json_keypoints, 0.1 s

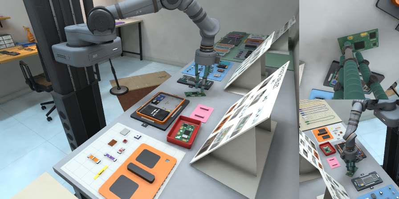R 552 323 41, 0 0 -100, -40 -92 0, 30. Base. Camera 800 -538 488, -48 71 -52, 83 55 -2
{"arm": {"points": [552.4, 323.4, 160.6, 562.4, 346.3, 40.6, 542.5, 300.3, 40.6]}, "base": [0.0, 0.0, 0.000]}

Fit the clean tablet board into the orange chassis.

{"arm": {"points": [552.3, 323.2, 156.6, 562.4, 346.3, 36.6, 542.6, 300.3, 36.6]}}
